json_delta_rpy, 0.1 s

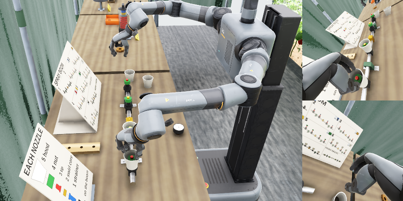R 642 -155 1039, 0 -1 -100, 96 -28 0, 39, tips 17 18 124, 26 74 124, 6 75 124, -13 41 66. L 608 521 982, 1 0 -100, -67 74 -1, 38, tips 16 -20 123, 26 -73 124, 6 -75 123, -13 -40 64. Base. Camera 622 1250 1716, -9 -81 -57, -100 9 2

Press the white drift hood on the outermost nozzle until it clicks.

{"left": {"position": {"x": -0.2, "y": 0.1, "z": 3.9}, "grip": 0.22, "thumb": {"thumb_x": 0.2, "thumb_y": 2.5, "thumb_z": -0.1}}}
